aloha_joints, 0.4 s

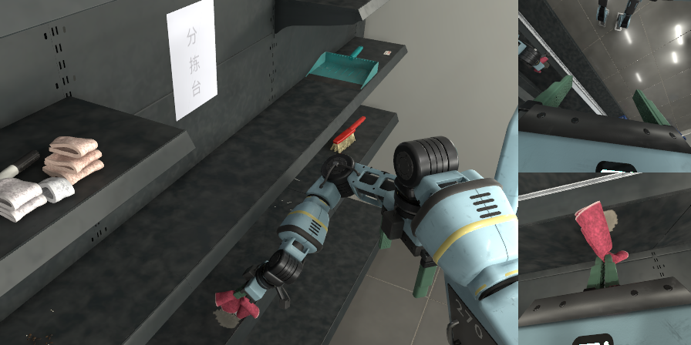R joints 94 68 -105 108 -149 68 -76, 508 -467 869, 49 -42 -76, 66 75 1, 4. L joints 149 6 -77 81 -50 110 -93, 326 -21 1347, 0 0 -100, 0 100 0, 110. Torso joints 469. Camera 735 515 1949, -23 -80 -55, -96 27 1
[2.599, 0.112, -1.337, 1.420, -0.875, 1.918, -1.620, 1.00, 1.634, 1.181, -1.825, 1.877, -2.600, 1.187, -1.333, 0.04, 0.469]

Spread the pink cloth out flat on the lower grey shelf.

[2.599, 0.112, -1.338, 1.420, -0.876, 1.918, -1.620, 1.00, 1.697, 1.183, -1.829, 2.159, -2.567, 1.433, -1.238, 0.03, 0.469]
